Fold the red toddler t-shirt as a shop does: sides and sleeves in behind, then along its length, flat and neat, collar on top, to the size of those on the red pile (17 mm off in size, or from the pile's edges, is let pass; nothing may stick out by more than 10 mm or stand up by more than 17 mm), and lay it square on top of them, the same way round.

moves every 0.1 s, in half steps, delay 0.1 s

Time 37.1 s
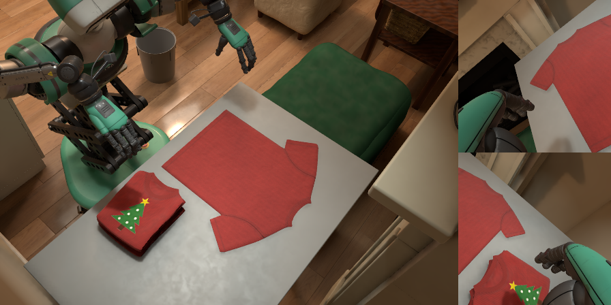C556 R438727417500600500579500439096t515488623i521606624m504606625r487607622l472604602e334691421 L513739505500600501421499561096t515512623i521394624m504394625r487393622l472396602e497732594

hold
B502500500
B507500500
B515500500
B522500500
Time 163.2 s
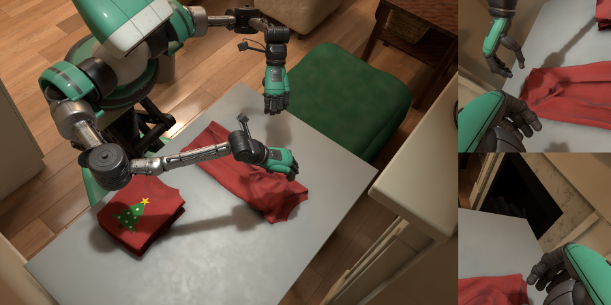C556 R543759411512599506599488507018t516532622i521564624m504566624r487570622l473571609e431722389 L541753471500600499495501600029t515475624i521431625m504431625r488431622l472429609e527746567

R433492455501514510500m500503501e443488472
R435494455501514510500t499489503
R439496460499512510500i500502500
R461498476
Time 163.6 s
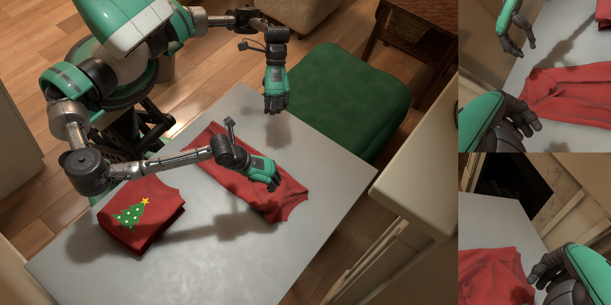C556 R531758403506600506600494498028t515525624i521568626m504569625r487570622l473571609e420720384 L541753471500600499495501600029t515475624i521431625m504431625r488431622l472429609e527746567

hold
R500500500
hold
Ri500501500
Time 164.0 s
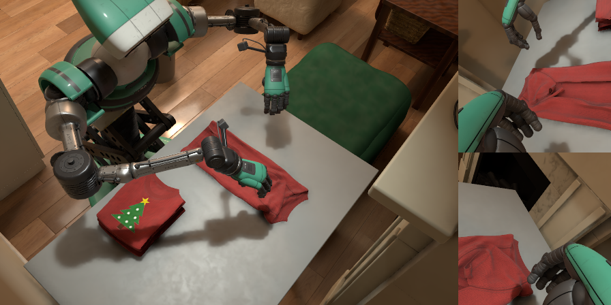C556 R528758401504600505600496496029t515525624i521569625m504569625r487570622l473571609e419720384 L541753472500600499495501600029t515475624i521431625m504431625r488431622l472429609e527746567

Rt515506500i501511501m500505502
Rt539524492i502536497m499524504r499512502l499504500
Rt550543477i504555486m500557496r497539499l494519497
Rt536557462i505559473m500569482r496556489l491533491
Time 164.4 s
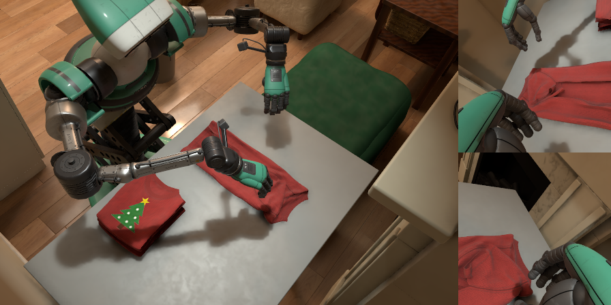C556 R528758401504600505600496496036t543538622i522593625m504585629r487577624l472574609e419720384 L541753471500600499495501600029t515475624i521431625m504431625r488431622l472429609e527746567

Rt502559455i503536478m501554475r496559474l490541481
Rt486540470m501523484l494528484
Rt487519485i501505494m500510491r499516486l497514489
Rt493505497i501504495m500506494r500504495l499506494
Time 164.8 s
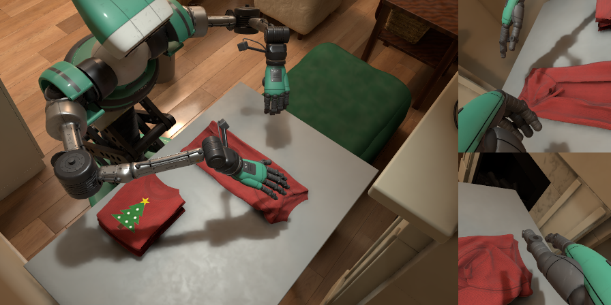C556 R528758401504600505600496496026t558603574i526640600m504649607r482643600l461618591e419720384 L541753471500600499495501600029t515475624i521431625m504431625r488431622l472429609e527746567

Rt498501501l499505495 Li500499500
Ri500502498l499504496 Lt515496501i501489501m500495502r500499500
Lt539476493i502464498m500477505r499488502l499495500
Rl500502498 Lt549456477i504442484m500445498r498468501l495483498
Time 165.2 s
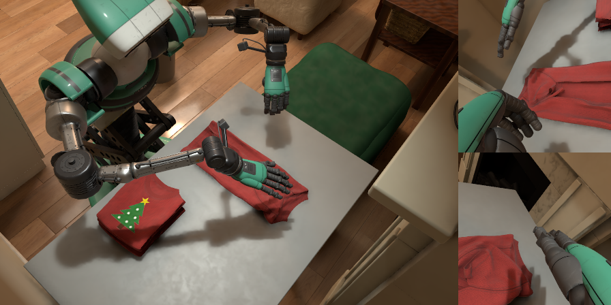C556 R528758401504600505600496496030t556604575i527644596m504653602r482645598l460623586e419720384 L541753471500600499495501600034t533469625i522417626m504424628r487428622l472428609e527746567

Rt501500500 Lt535442461i504444475m500431482r496440486l491464490
Rl500501498 Lt502441455m501444475r496441475l490458481
Lt490462469m501474483r497461477l493468480
Rt501500500 Lt487481485i501492492m500490491
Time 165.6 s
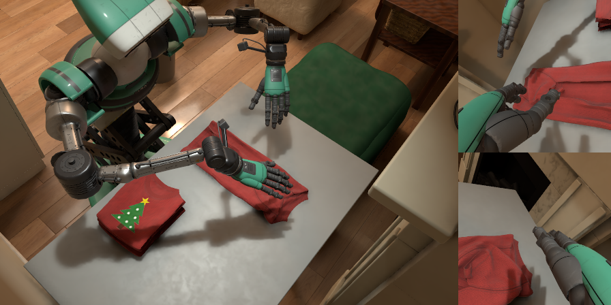C556 R528758401504600505600496496030t557604575i527644596m504653602r482645598l460623586e419720384 L541753471500600499495501600029t563401577i526362602m504352608r483361603l461383592e527746567

Rt499500500l500501499 Lt493495498m500495494r500494495l499495494
Lt497498500l500498497
Rt497501500 Lt498500501e499480510
Rt500501500l499501498 Lr500499498e498462520
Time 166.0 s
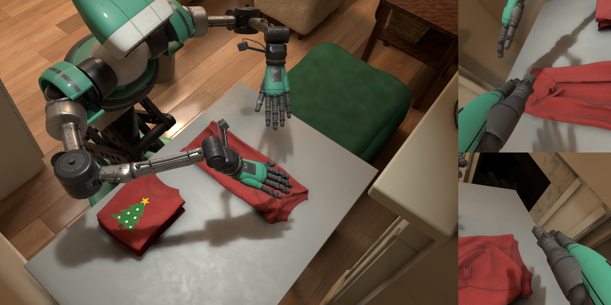C556 R528758401504600505600496496030t557603575i527644596m504653602r482645598l460623585e419720384 L541753471500600499495501600029t556396574i526356597m504347602r482355598l460378586e527745568

Rt500501500 Le497454525
Rt501500500 L498498500e496458521
Rl500501499 Lr500499498e496460517
Rt501500500 Le496462515
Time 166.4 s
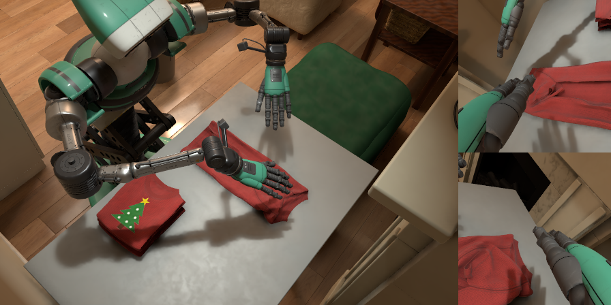C556 R528758401504600505600496496030t556604574i527644596m504653602r482645598l460622587e419720384 L541753471500600500495500600030t555396574i526356597m504347602r483357600l460377585e526736572

Rl500502498 Le495464513
Rt501500500l500502498 Le495468511
L500498500e495468509
Rt498501500 Le495468507
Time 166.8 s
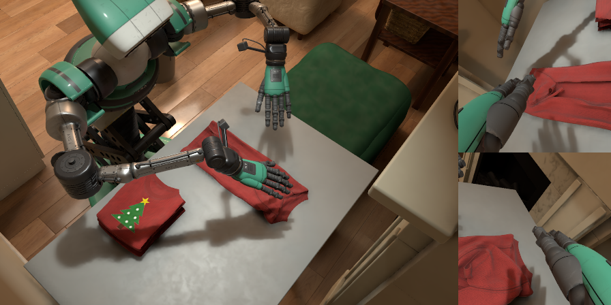C556 R528758401504600505600496496030t558603574i527644596m504653602r482645598l460624584e419720384 L541753471500600500495500600030t555396574i526356597m504347602r483358601l460377585e525729574

Rt497501500
Rt497501500l500499501
Rt499500500
Rt501500500l500499501
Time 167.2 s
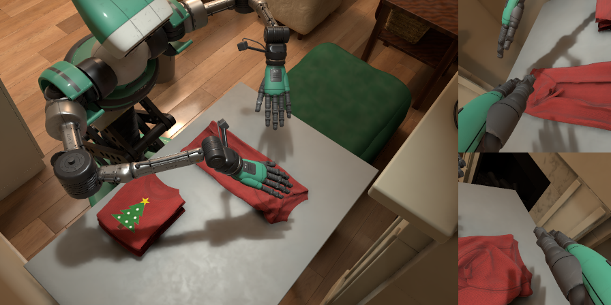C556 R528758401504600505600496496029t555604574i527644596m504653602r482645598l460623585e419720384 L541753471500600499495501600030t555396574i526356597m504347602r483358601l460377585e525727575

hold
R498500500 L502500498
R498508500500504498500 L508504483498498498500
R498518500497506494500 L516510466496496498500
R498524502497508494500 L522514457494494499500
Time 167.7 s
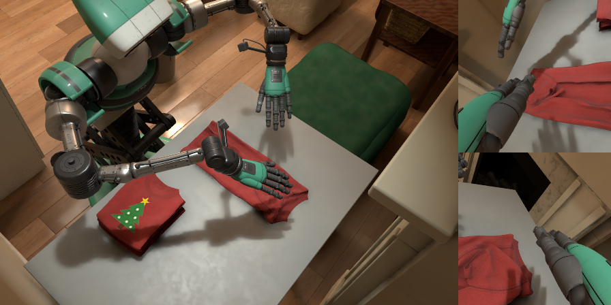C556 R528759401505600505600495495030t556604574i527644596m504653602r482645598l460623585e418721383 L543754469500600499494501600030t556396574i526356597m504347602r483358601l460377585e526727573

R498524502497508494500 L522516457494494499500
R498524502497508494500 L522518457494494499500
R496526504497508492500 L521520455492492499500
R496528504497508492500 L523524455492492499500
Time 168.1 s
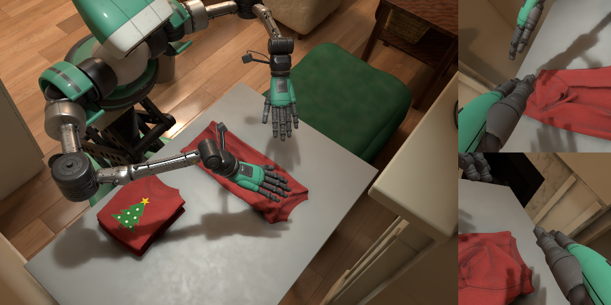C556 R528764401510599502599490489030t556604574i527644596m504653602r482645598l460623585e416723382 L547757460501600495490505599030t555396574i526356597m504347602r483358601l460377585e529729566

R498530502497508492500e492506497 L523528455492492497500e511504471
R500532502497510492500 L523530453492492497500e509504473
R500534504497510490500 L523532453492490497500
R498536504497512490500 L521538453490490497500
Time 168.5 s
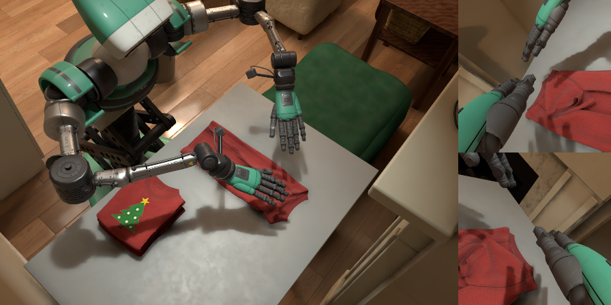C556 R528771402516599499597484483030t556604574i527644596m504653602r482645598l460623585e415725382 L552763450502599489484511598030t555396574i526356597m504347602r483358601l460377585e531730560

R498538504497512490500 L519540456490490497500
R500538504495512490500 L518542460490490499500
R500538504495510490500 L516544462492490499500
R500538504497506494500 L512544464492492497500
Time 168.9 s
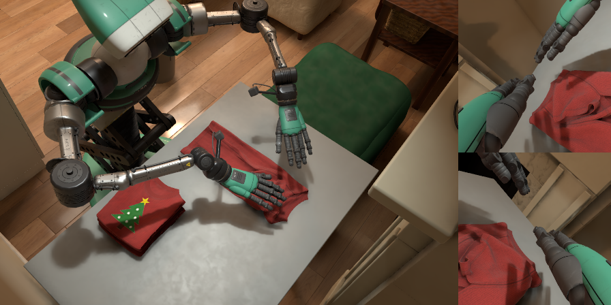C556 R528778402523597495594477476030t556604574i527644596m504653602r482645598l460623585e414729381 L556772441504598483477517596030t555396574i526356597m504347602r483358601l460377585e532734555

R502536502500504496500 L511544469492492497500
R504534502500502496500 L509542473490492497500
R506532501498502496500e508514501 L508544477492492497500e500514486
R506532501498502498500 L506542479494492499500
